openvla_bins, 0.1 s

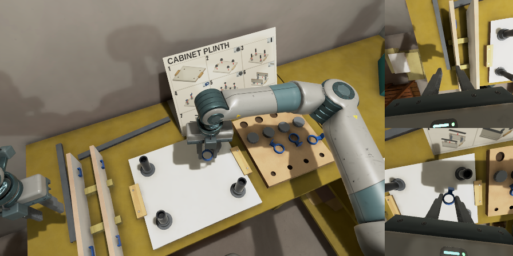R 50 89 786, 2 54 84, 100 -7 2, 38. L -386 226 631, 1 54 84, 93 -32 19, 44. Base. Camera 817, -1 -54 -84

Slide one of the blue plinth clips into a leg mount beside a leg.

110 127 124 129 123 122 1 128 128 128 128 128 128 88 128 128 128
